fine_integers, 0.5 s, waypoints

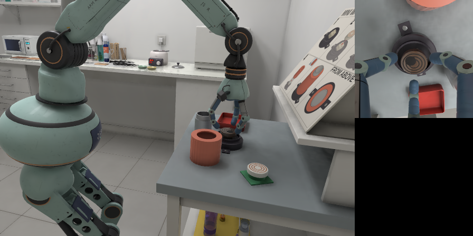R 499 -190 64, 0 0 -100, -38 93 0, 59, tips 0 -38 146, 32 19 146, -32 19 146. Base. Camera 252 -881 356, 11 93 -36, 99 -11 3
49918,-19011,6428,-6004,30810,-38,5911,0,-3825,14568,3235,1864,14578,-3204,1867,14596,0,0,0

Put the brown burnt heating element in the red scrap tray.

49900,-19008,4684,-6003,30799,-49,5973,0,-3821,14673,3272,1884,14663,-3197,1817,14688,-16,18,0
